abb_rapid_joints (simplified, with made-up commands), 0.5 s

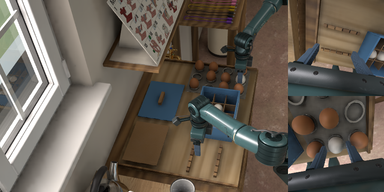R joints 109 70 -123 124 -93 74 -116, 358 -298 61, 0 0 -100, -19 -98 0, 52. L joints 106 27 -110 79 -74 81 -143, 539 144 140, 0 0 -100, -19 -98 0, 86. Torso joints 397. Base. Camera 513 1111 1428, 15 -68 -72, -99 -10 -11
T_ROB_R: MoveAbsJ [109.1,70.3,-122.7,124.2,-92.8,74.3,-116.4], v10, fine, tool0;
T_ROB_R: g_MoveTo 52.0;
T_ROB_L: MoveAbsJ [105.7,26.6,-110.3,78.7,-73.6,80.5,-142.8], v10, fine, tool0;
T_ROB_L: g_MoveTo 86.3;
Set_torso [396.5];
Set_base [0.0,0.0,0.0];

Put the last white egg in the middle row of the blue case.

T_ROB_R: MoveAbsJ [109.9,70.6,-122.1,124.5,-92.0,75.4,-116.5], v10, fine, tool0;
T_ROB_R: g_MoveTo 37.7;
T_ROB_L: MoveAbsJ [105.7,26.7,-110.3,78.7,-73.6,80.5,-142.8], v10, fine, tool0;
